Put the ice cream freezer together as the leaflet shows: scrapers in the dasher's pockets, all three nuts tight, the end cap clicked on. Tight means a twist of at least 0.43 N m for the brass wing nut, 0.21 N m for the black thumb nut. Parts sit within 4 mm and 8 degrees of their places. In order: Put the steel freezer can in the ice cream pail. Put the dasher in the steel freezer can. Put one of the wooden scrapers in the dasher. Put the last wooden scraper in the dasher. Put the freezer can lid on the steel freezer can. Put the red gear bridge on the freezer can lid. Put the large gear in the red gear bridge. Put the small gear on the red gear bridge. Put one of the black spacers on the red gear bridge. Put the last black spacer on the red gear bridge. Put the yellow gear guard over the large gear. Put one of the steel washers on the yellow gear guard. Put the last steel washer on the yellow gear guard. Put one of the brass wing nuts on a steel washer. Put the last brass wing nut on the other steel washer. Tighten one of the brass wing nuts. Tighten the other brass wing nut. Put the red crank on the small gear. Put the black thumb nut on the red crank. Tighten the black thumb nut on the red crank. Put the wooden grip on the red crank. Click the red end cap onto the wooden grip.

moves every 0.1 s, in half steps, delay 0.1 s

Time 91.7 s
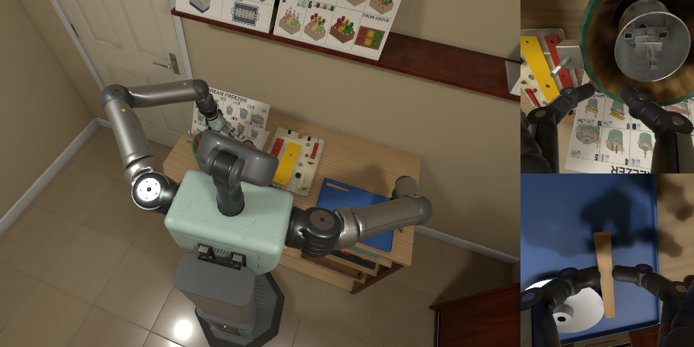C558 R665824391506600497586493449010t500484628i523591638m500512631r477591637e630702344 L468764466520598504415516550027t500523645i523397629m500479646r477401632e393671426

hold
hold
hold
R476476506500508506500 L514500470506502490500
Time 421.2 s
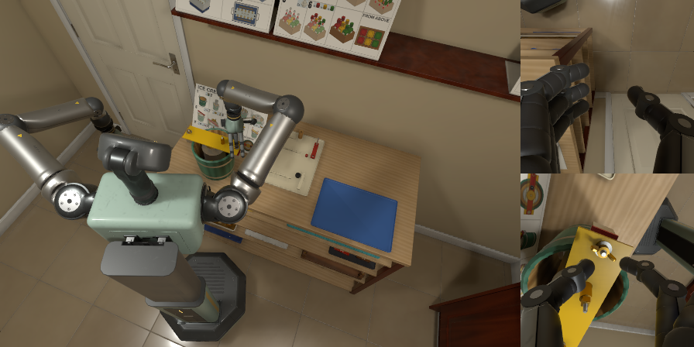C558 R484762459501599490512490401026t500477644i523602629m500521646r477602629e532668414 L344790462500600500410500544040t500530645i523473646m500473646r477473646e304687408

L504496498
hold
hold
L502498498
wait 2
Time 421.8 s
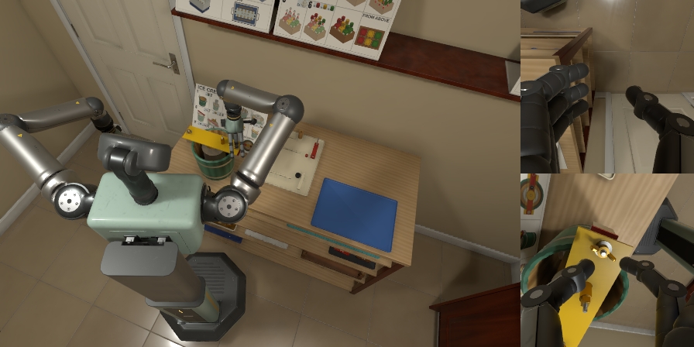C558 R484762459501599490512490401026t500477644i523602629m500521646r477602629e532668414 L345789463500600500410500544040t500530645i523472647m500472646r477472646e304687408

R504480498
R504466498e488476492
R504474498e488478494
hold
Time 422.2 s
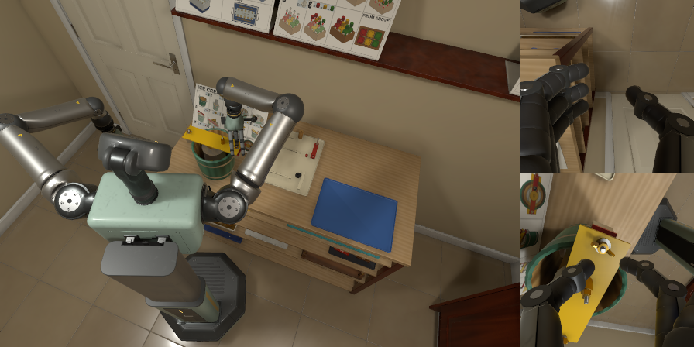C558 R485758459501599490512490401026t500477644i523602629m500521646r477602629e531665412 L345789463500600500410500544040t500530645i523472647m500472646r477472647e304687408

hold
R500500498
hold
B499493504
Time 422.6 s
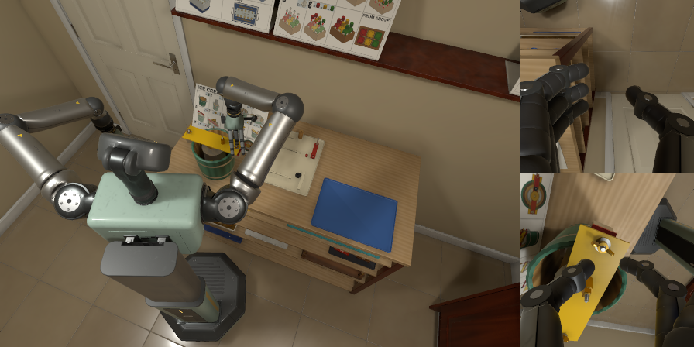C558 R485758459501599490512490401026t500477644i523602629m500521646r477602629e531665412 L345789463500600500410500544040t500530645i523472647m500472646r477472647e304687408

B496482510
B494470518
B492459524
B490449528
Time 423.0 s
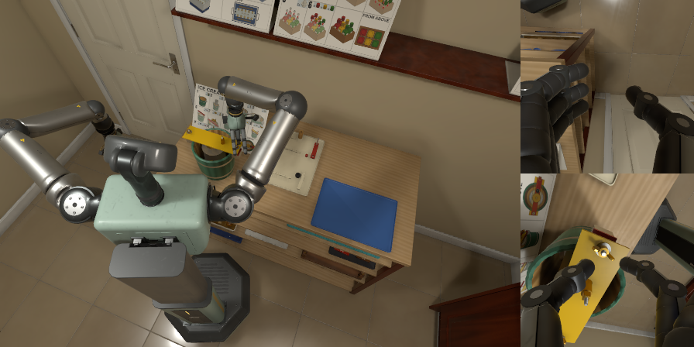C558 R490757460502599490517490402026t500477644i523602629m500521646r477602629e540665415 L350790456501600500408501539040t500530645i523472646m500472646r477472646e313686400

B489443532
B489440534
B489438535
B489441535
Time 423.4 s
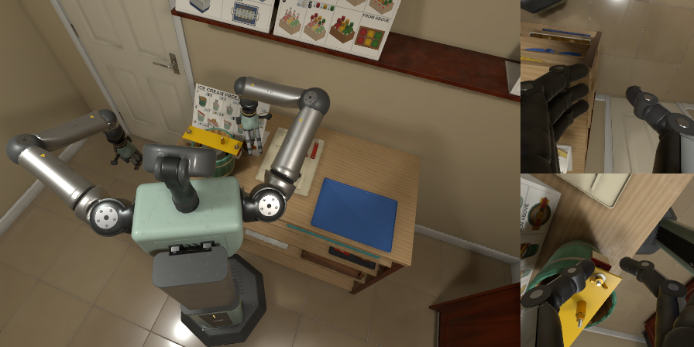C558 R504757461503599490527490404026t500477644i523602629m500521646r477602629e557665421 L365789443500600500404500530040t500530645i523472647m500472646r477472647e333687383

B490446532
B492454526
B493464520
B495475515
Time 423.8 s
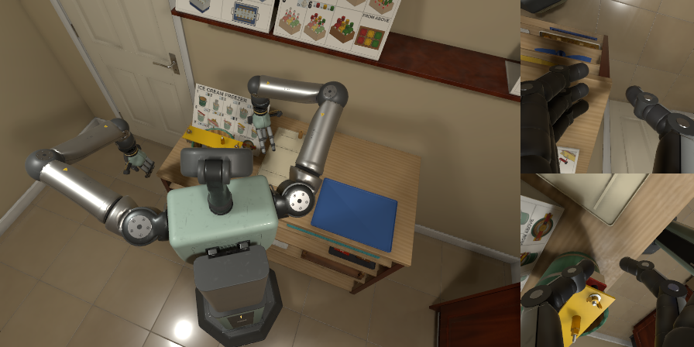C558 R515758463503599490535490407026t500477644i523602629m500521646r477602629e570665428 L378789433500600500402500521040t500530645i523472647m500472646r477472647e350687371

B497487508
R492496496500500498500
hold
R498498496
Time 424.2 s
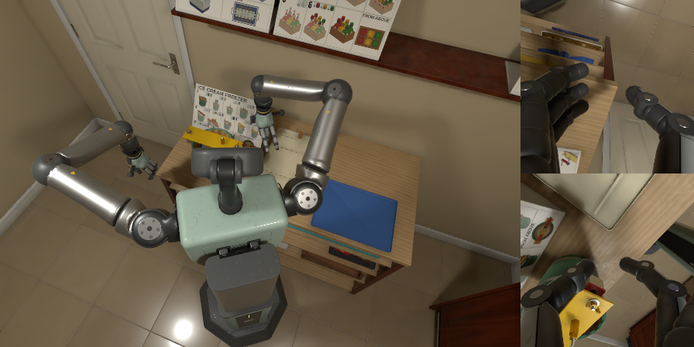C558 R515757463504599490536489407026t500477644i523602629m500521646r477602629e571664429 L379790432500600500402500520040t500530645i523472647m500472646r477472647e353687369

hold
hold
hold
hold
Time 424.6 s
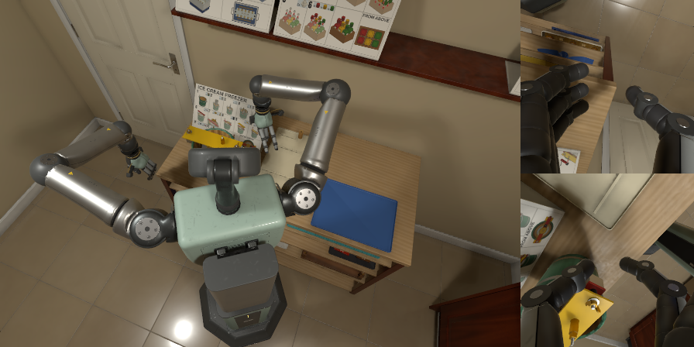C558 R516758463504599490536489407026t500477644i523602629m500521646r477602629e572664429 L379789432500600500402500520040t500530645i523472647m500472646r477472647e353687369

hold
hold
Rt500496502m500504502
Rt500483505m500517504
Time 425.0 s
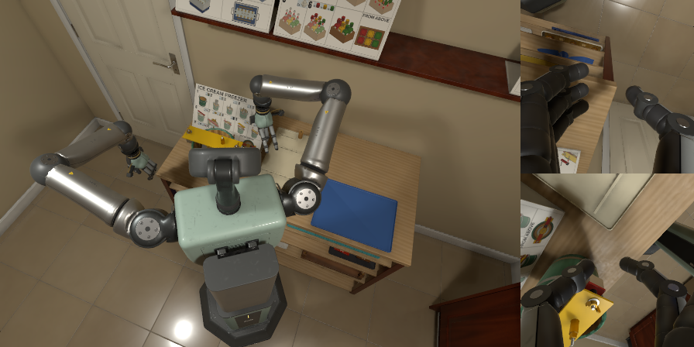C558 R515758463504599490536489407026t500477644i523602629m500521646r477602629e572664429 L379789432500600500402500520040t500530645i523472647m500472646r477472647e353687369

Rt500467505m500536504
Rt500454500m500545499
Rm500538496
Rm500522495
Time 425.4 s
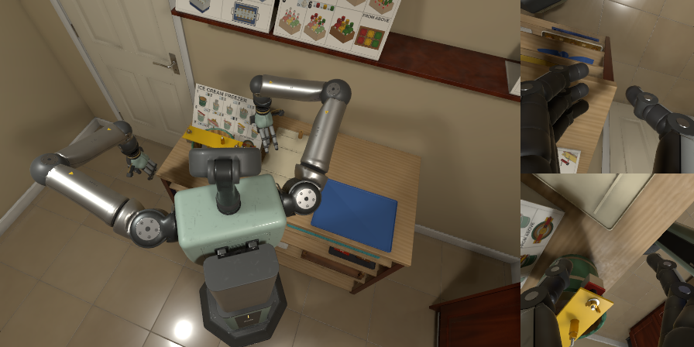C558 R515758463504599490536489407109t500438649i523602629m500565649r477602629e572664429 L379789432500600500402500520040t500530645i523472647m500472646r477472647e353687369

Rt500486495
Rt500492497
Rt500496498
R516510504500496500500t500501499m500496500
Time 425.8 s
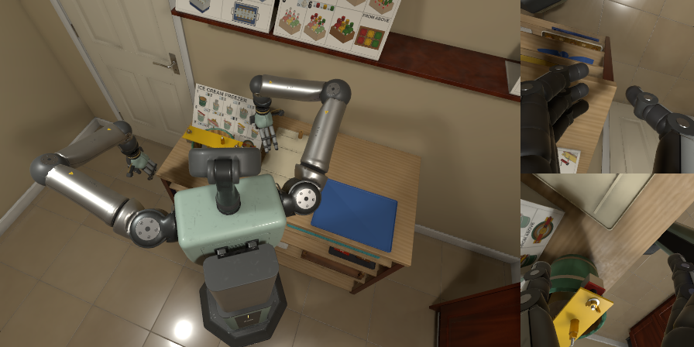C558 R515758463504599490536489407126t500426646i523602629m500574647r477602629e572664429 L379789432500600500402500520040t500530645i523472647m500472646r477472647e353687369

R540528515502488500500t500506500m500493500
R560546527502482502500t500509500m500490500
R572556533502476502500t500511500m500490500
R578560535502474502500t500509500m500489500
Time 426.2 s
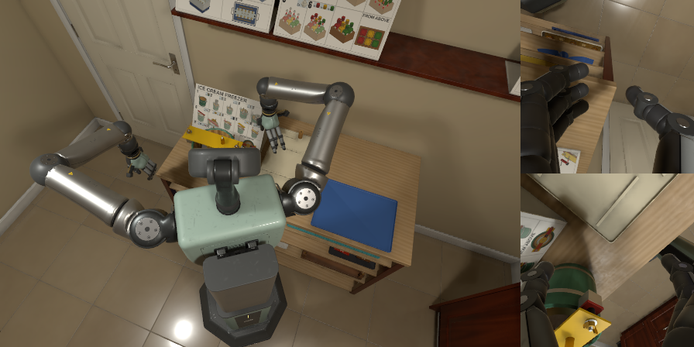C558 R527767469505600492548490413111t500434646i523602629m500563647r477602629e577669430 L379789432500600500402500520040t500530645i523472647m500472646r477472647e353687369

R578560537502474502500t500508500m500489500
R580562537502474502500t500506500m500489500e532548506
R578560535504476502500t500506499m500489500e536558506
R578562535504476502500t500506499m500489497e532560506
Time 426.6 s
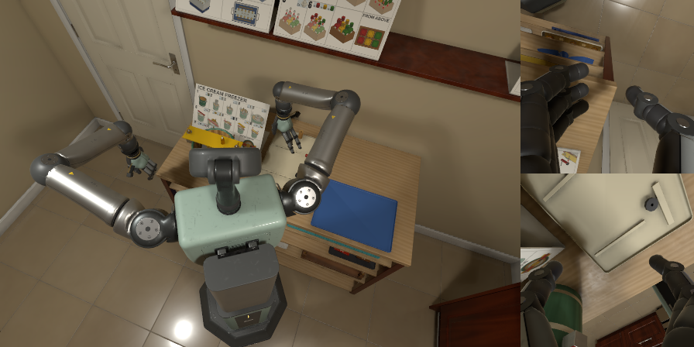C558 R544781478505600494564492424090t500442646i523602629m500550647r477602629e585679430 L379789432500600500402500520040t500530645i523472647m500472646r477472647e353687369

R578562535502474502500t500507499m500489493e528558504
R578560535502474502500t500508500m500489490e524562504
R578560537502474502500t500509499m500495494e518558504
R576560537502474502500t500509496m500497495e512554504
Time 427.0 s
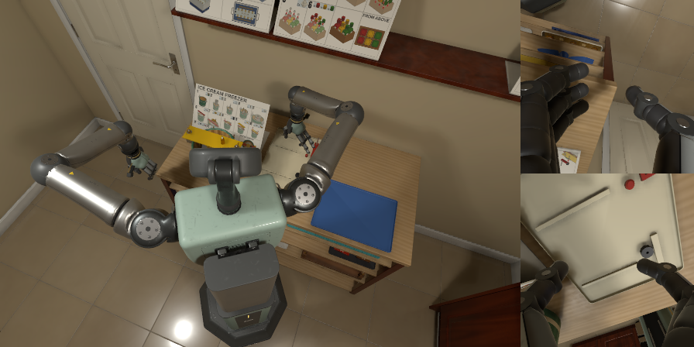C558 R561794486504600495578494438069t500450645i523602629m500537638r477602629e591692430 L379789432500600500402500520040t500530645i523472647m500472646r477472647e353687369

R576560537504476502500t500510493e506556506
R576560535504476502500t500509490e502558506
R576560535502474502500t500505499m500497499r500500501e492556512
R572558533502476502500t500502504i500497503m500493498r500497503e480550516
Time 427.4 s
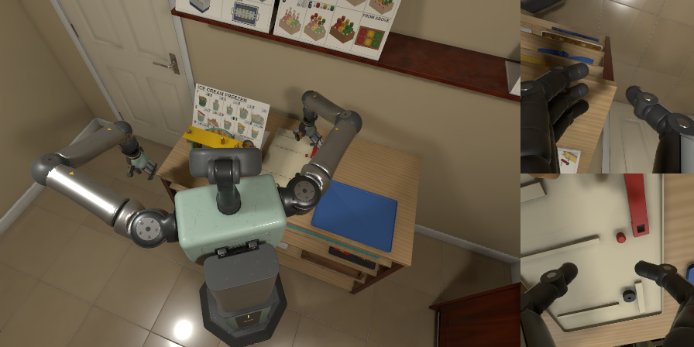C558 R579808495503600497589496454057t500461638i523602629m500535636r477602629e592704431 L379789432500600500402500520040t500530645i523472647m500472646r477472647e353687369

R568554531502478502500t500500499i500501500m500501500r500501500e474556518
R550540523502482502500t500501497m500501500
R530522514502488502500t500503497i500499501m500498500r500499501
R512506506t500500496i500500499m500502500r500500499
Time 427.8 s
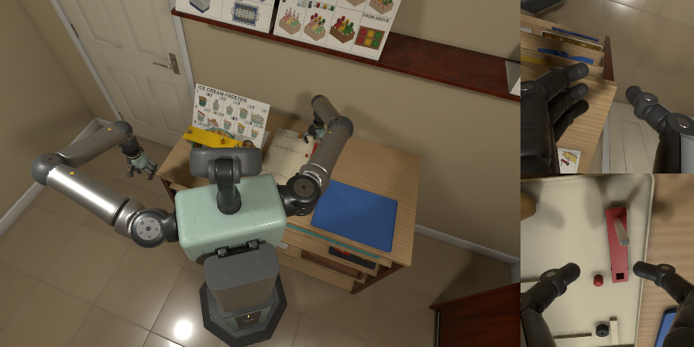C558 R590818501502600498594498466054t500463637i523602630m500534635r477602630e588713434 L379789432500600500402500520040t500530645i523472647m500472646r477472647e353687369

Rm500502501
hold
Ri500502499r500504496
R500498498m500501500r500504496
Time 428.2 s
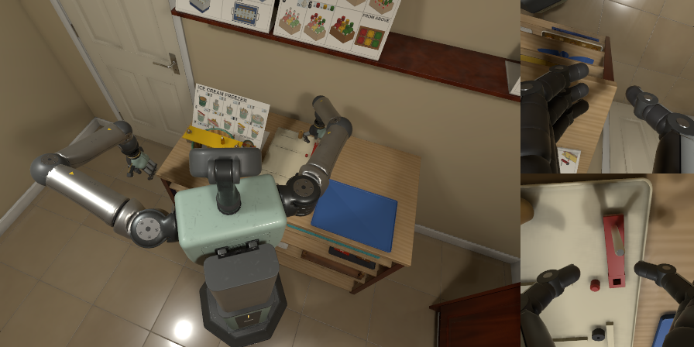C558 R591818501502600498594498466055t500463635i523602629m500535636r477599633e588713434 L379789432500600500402500520040t500530645i523472647m500472646r477472647e353687369

Rr500504496
R498500498t500498503m500503503
R496510502502500502500t500497504m500503504
R496522506
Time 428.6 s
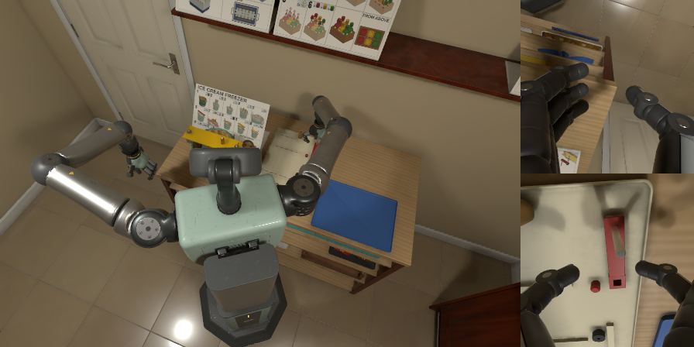C558 R590819502501600499594498466060t500461636i523603629m500538638r477599633e587714434 L379789432500600500402500520040t500530645i523472647m500472646r477472647e353687369

R498528504502500502500r500504496
R498526498
R498512496
Rr500504496
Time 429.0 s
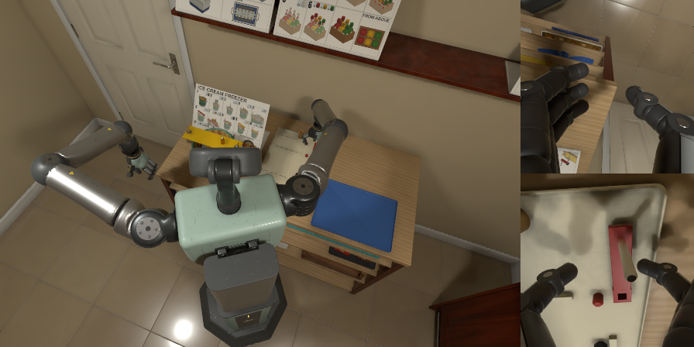C558 R590825502500600499594499466062t500459639i523603629m500539640r477598633e585718435 L379789432500600500402500520040t500530645i523472647m500472646r477472647e353687369

hold
hold
R500498498
Rr500504496
R500500496
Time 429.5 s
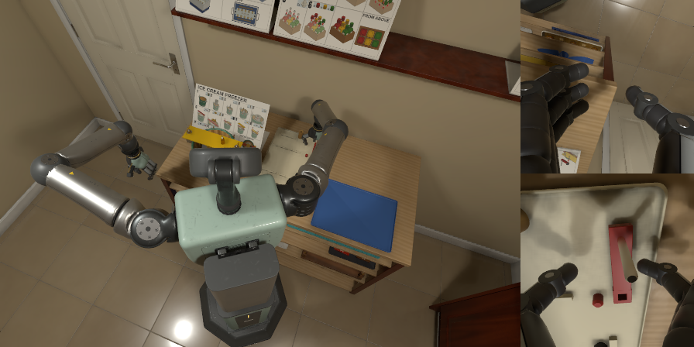C558 R590824502500600500594500466062t500459639i523603629m500539640r477598633e585718435 L379789432500600500402500520040t500530645i523472647m500472646r477472647e353687369

R500504496
R500508496r500506494
R498508498
R500508496
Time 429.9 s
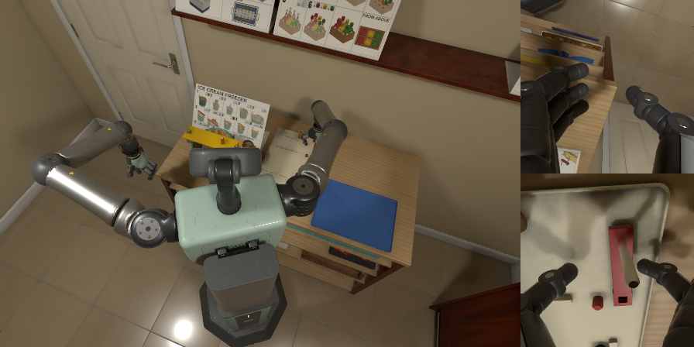C558 R590826502500600500594500466062t500460638i523603629m500539640r477598633e584719436 L379789432500600500402500520040t500530645i523472647m500472646r477472647e353687369

R500508496r500504496
R500508496
R500498496
R500496496
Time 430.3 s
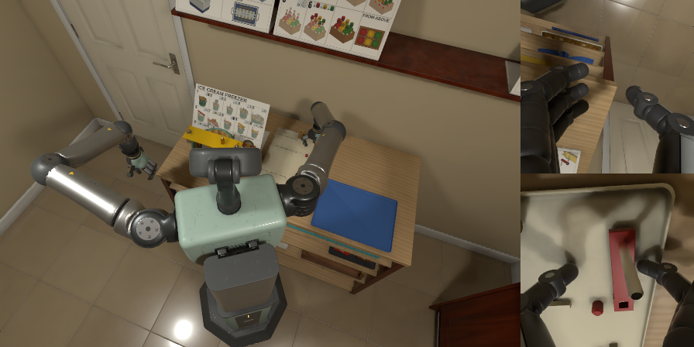C558 R590828503500600500594500466061t500460638i523603629m500539640r477599633e584720436 L379789432500600500402500520040t500530645i523472647m500472646r477472647e353687369

hold
Rr500504496
hold
hold
R494496498
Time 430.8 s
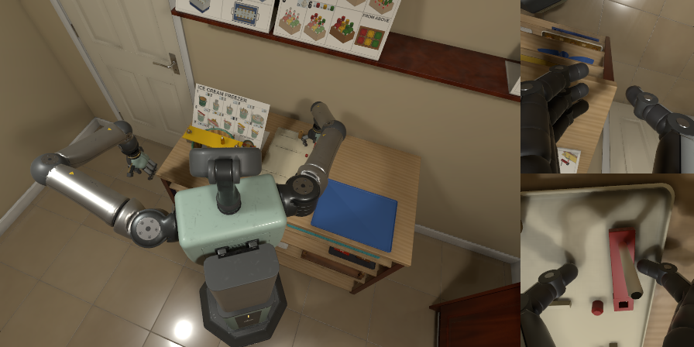C558 R590827502500600500594500466062t500460638i523603629m500539640r477598633e584720436 L379789432500600500402500520040t500530645i523472647m500472646r477472647e353687369

R488496500r500504496
R484496502
R482498502
R482498502
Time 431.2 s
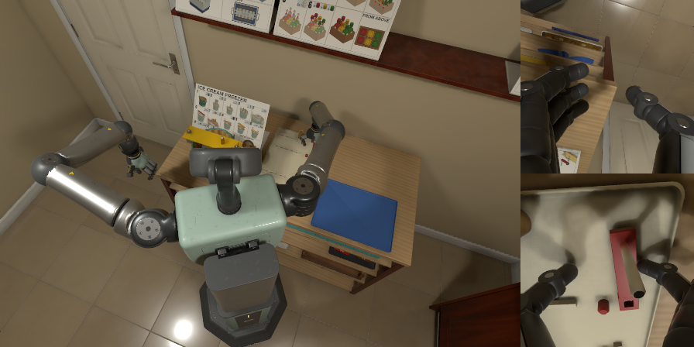C558 R587827504500600500594500466062t500459638i523603629m500539640r477598633e582720436 L379789432500600500402500520040t500530645i523472647m500472646r477472647e353687369

R484498502r500506494
R484496502
R484496502r500504496
Rr500504496
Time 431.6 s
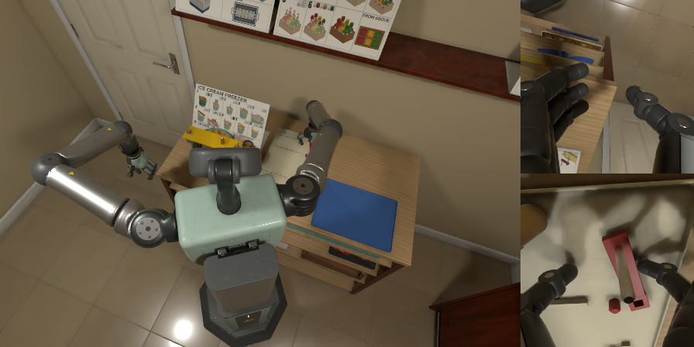C558 R583827505500600500594500466062t500459638i523603629m500539640r477599632e580720437 L379789432500600500402500520040t500530645i523472647m500472646r477472647e353687369

R496498498
Rr500504496
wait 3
Rr500504496
R502498498
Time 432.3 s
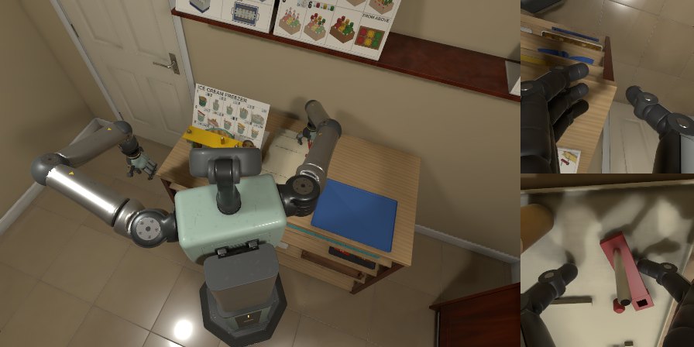C558 R583827505500600500594500466062t500459638i523603629m500539640r477598633e580720438 L379789432500600500402500520040t500530645i523472647m500472646r477472647e353687369

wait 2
Rr500504496
hold
R502496492500494500500t500504495m500497495r500505496
R506496486500484500500t500507491m500493491
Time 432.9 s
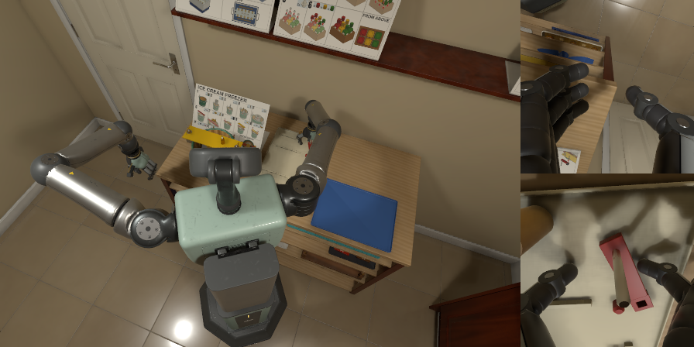C558 R583827505500600500594500467062t500459638i523603629m500539640r477598633e580720437 L379789432500600500402500520040t500530645i523472647m500472646r477472647e353687369

R510496482500478498500t500510491m500491491
R510496480500476498500t500509494m500490495
R510496482500476500500m500496498
R510496484502476500500t500504499m500496499
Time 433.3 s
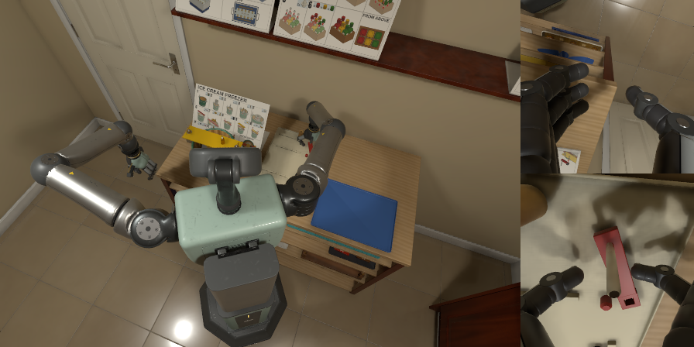C558 R585827502501600500599499483041t500470629i523603629m500528631r477601630e585717435 L379789432500600500402500520040t500530645i523472647m500472646r477472647e353687369

R510498482502476498500t500503500m500496499
R510498480500476498500t500496504m500498499
R508496486500482500500t500501501m500498500
R504496492500492500500t500502500
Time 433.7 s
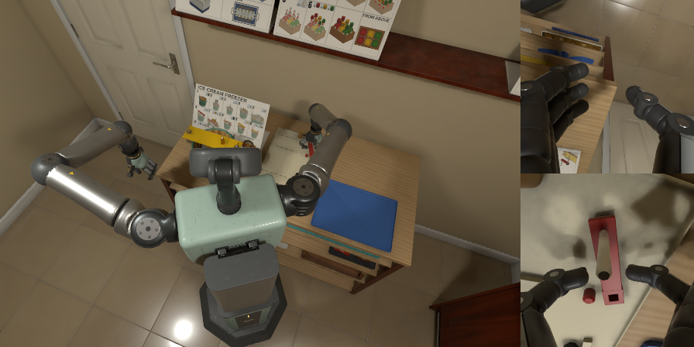C558 R587827499502600501600498501036t500471630i523603629m500525630r477602630e589715433 L379789432500600500402500520040t500530645i523472647m500472646r477472647e353687369

Rt500504499
hold
hold
R500500498
R500504498
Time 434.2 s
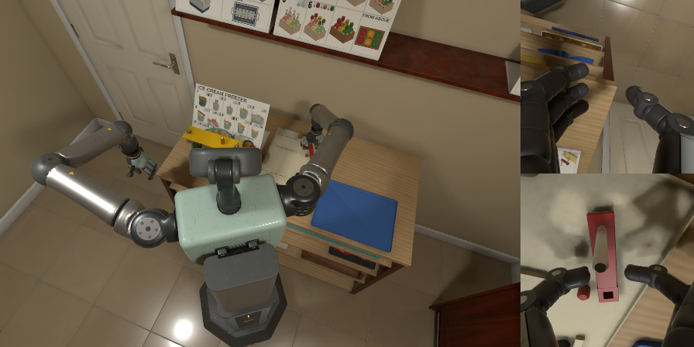C558 R588826498502600501600498503033t500474629i523603629m500525630r477602630e589714433 L379789432500600500402500520040t500530645i523472647m500472646r477472647e353687369

R498508498
R498510498
R500508498
R500508496
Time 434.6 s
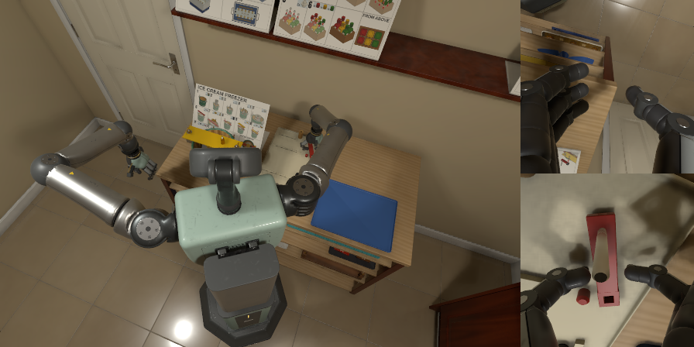C558 R588829498502600501600498503032t500474629i523603629m500525630r477602630e588716434 L379789432500600500402500520040t500530645i523472647m500472646r477472647e353687369

R500508496
R500508498
R500508498
R500496496
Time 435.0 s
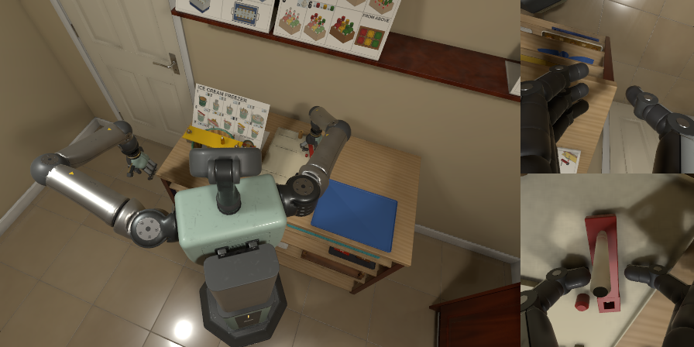C558 R588830498502600501600498503032t500475628i523603629m500525630r477602630e587717434 L379789431500600500402500520040t500530645i523472647m500472646r477472647e353687369

hold
hold
hold
hold
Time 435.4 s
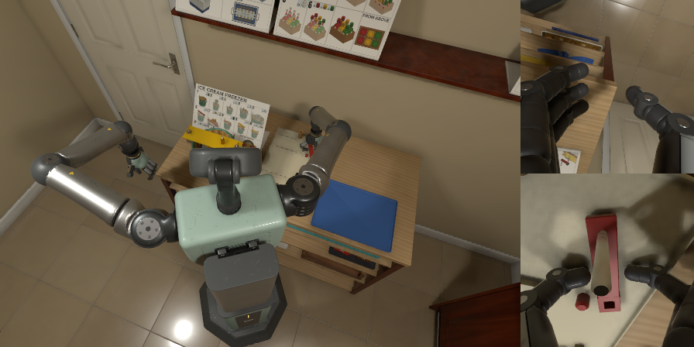C558 R588830498502600501600498503032t500475629i523603629m500525630r477602630e588717434 L379789432500600500402500520040t500530645i523472647m500472646r477472647e353687369

R500498498
Rt500502500m500497500
Rt500505500m500493500
Rt500508500m500490500
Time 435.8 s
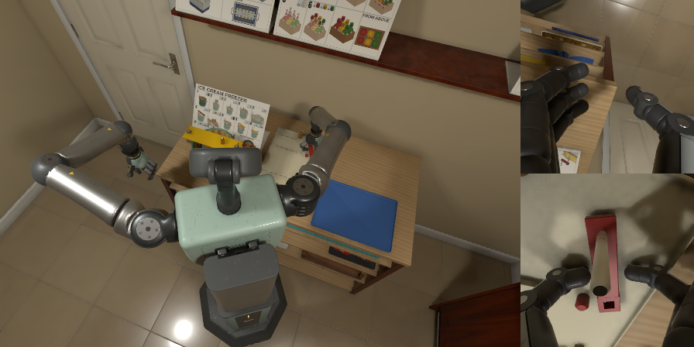C558 R588830498502600501600498503031t500475629i523603629m500523630r477602630e588717434 L379789432500600500402500520040t500530645i523472647m500472646r477472647e353687369

Rt500502500m500499500
Rt500501499i500498502m500497499r500499500
Rt500502498i500494505m500496497r500496504
R500500498i500492506r500493506
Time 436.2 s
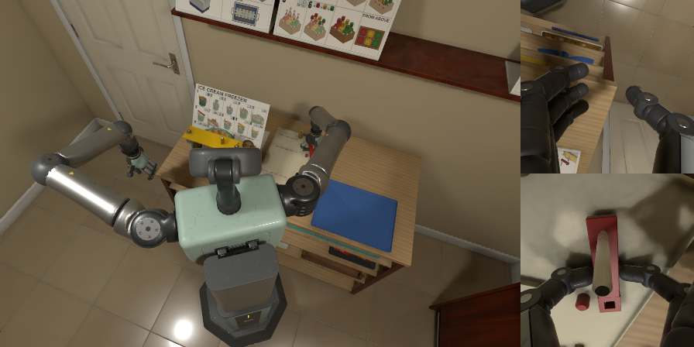C558 R588830498502600501600498503022t500479629i523602630m500519630r477600631e588717434 L379789432500600500402500520040t500530645i523472647m500472646r477472647e353687369

R500502498t500503499i500493506m500495498r500493505
Rt500503499i500494505r500493505
R500502496i500493505m500495499r500495504
Rr500493504
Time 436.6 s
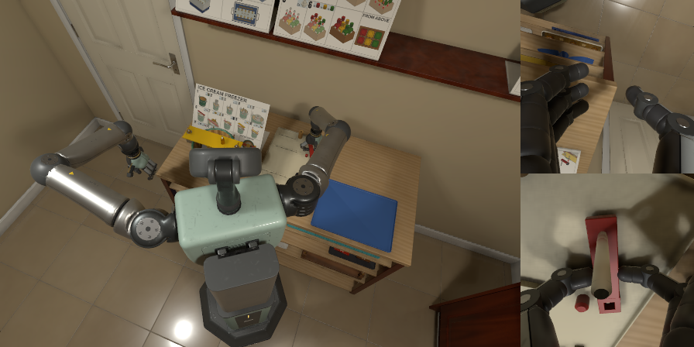C558 R588830498502600501600498503020t500480628i523594636m500517629r477593637e587717434 L379789432500600500402500520040t500530645i523472647m500472646r477472647e353687369

hold
Rt500503499i500494504m500495498r500495503
Ri500493504r500493504
hold
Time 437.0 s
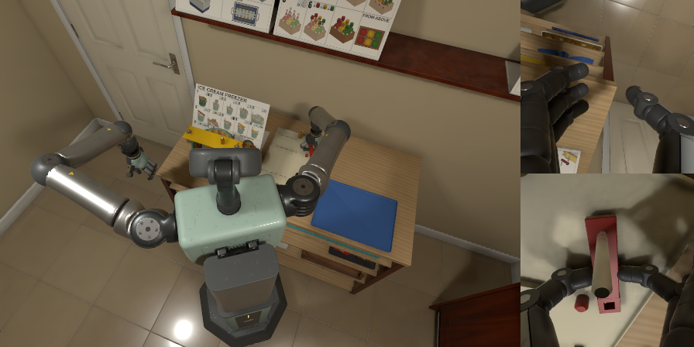C558 R588830498503600501600497502020t500480628i523590639m500517630r477590639e587717434 L379789432500600500402500520040t500530645i523472647m500472646r477472647e353687369

hold
Ri500493504r500493504
R500498498500500502500
R498498498
R496498496498500504500i500493504r500493504
R496496496
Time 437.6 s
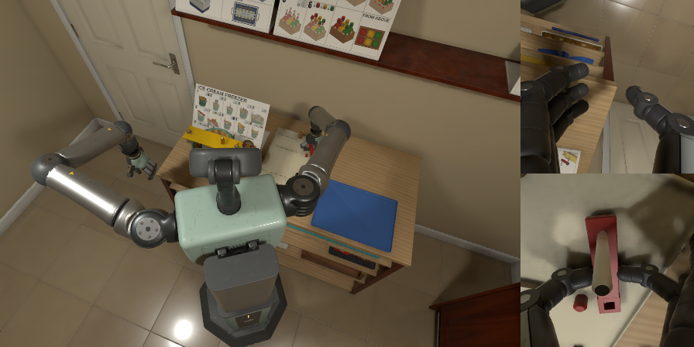C558 R588830499504600501600496502020t500480628i523587640m500517630r477587641e587717434 L379789432500600500402500520040t500530645i523472647m500472646r477472647e353687369

R496492496500500504500
R498486496
R500478496
R500468498
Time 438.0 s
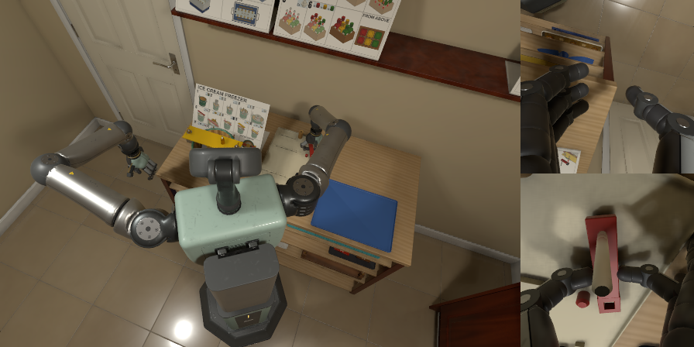C558 R588829498503600500600497502020t500480628i523583643m500517630r477582643e588716434 L379789432500600500402500520040t500530645i523472647m500472646r477472647e353687369

R498472498i500498501r500498501
R498484496
hold
hold
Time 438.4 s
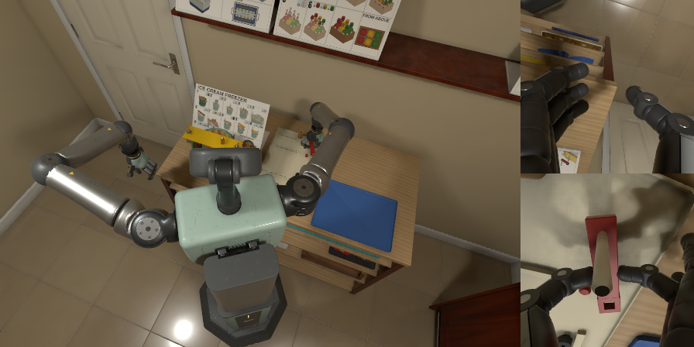C558 R588824498502600501600498502020t500480628i523581644m500517630r477580644e590713433 L379789432500600500402500520040t500530645i523472647m500472646r477472647e353687369

R500498498
R486488492500508500500
R462474482500522500500
R440460477500532500500
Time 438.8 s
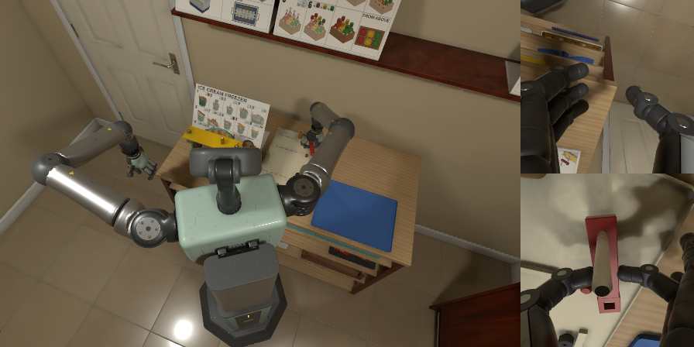C558 R586823498502600500600498500020t500480628i523580644m500517630r477580645e590713433 L379789432500600500402500520040t500530645i523472647m500472646r477472647e353687369

R422448473500542498500
R416444471500546498500
R414442473500546498500
R416442473500548500500
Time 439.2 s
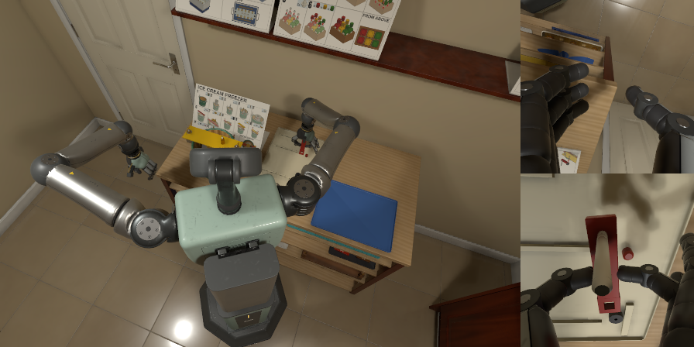C558 R568812492503600500594497466020t500480628i523580644m500517630r477580645e593707431 L379789432500600500402500520040t500530645i523472647m500472646r477472647e353687369

R416440475500548500500
R418440477498546500500e468466518
R416438479498546500500e456448523
R418436477500548498500e454448521
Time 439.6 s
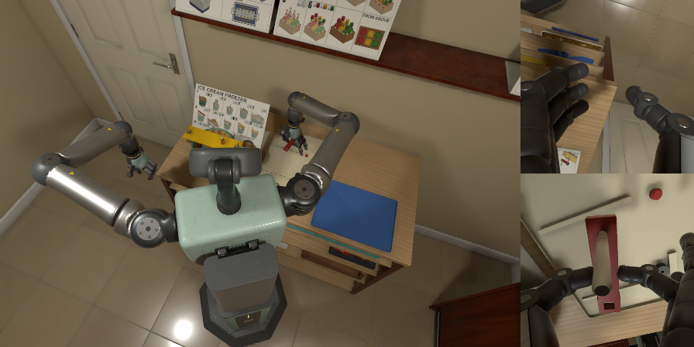C558 R550799487502600499576498435020t500480628i523580644m500517630r477580645e588699433 L379789432500600500402500520040t500530645i523472647m500472646r477472647e353687369

R420436477500548498500e458456517
R418436475500548500500e450452517
R420438471498548500500e450448513
R420440469498548500500e446448511
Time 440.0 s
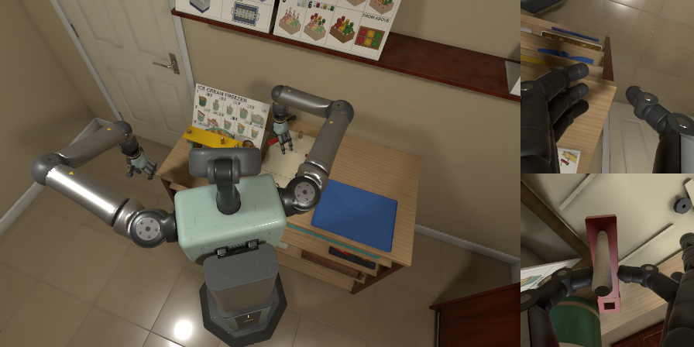C558 R531785482502600498548497412020t500480628i523580644m500517630r477580645e580688436 L379789432500600500402500520040t500530645i523472647m500472646r477472647e353687369

R420444467500548500500e448456509
R418446465500546500500e446458507
R416446465500548500500e440454505
R416448465500548500500e438456503
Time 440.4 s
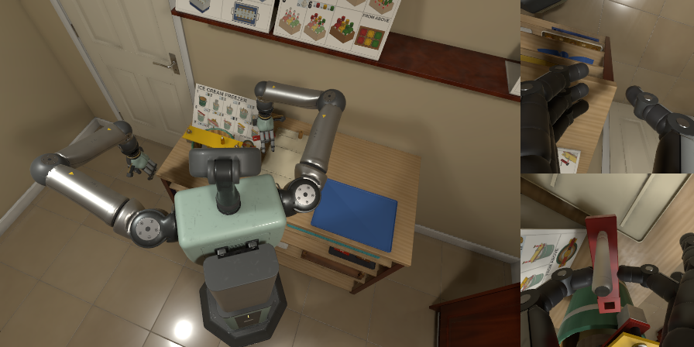C558 R513773475502600497514497401020t500480628i523580644m500517630r477580645e569677437 L379789432500600500402500520040t500530645i523472647m500472646r477472647e353687369

R414450465498548500500e436460501
R416454467498546500500e434466499
R424458471500542500500e440472497
R440464477500534502500e450476495
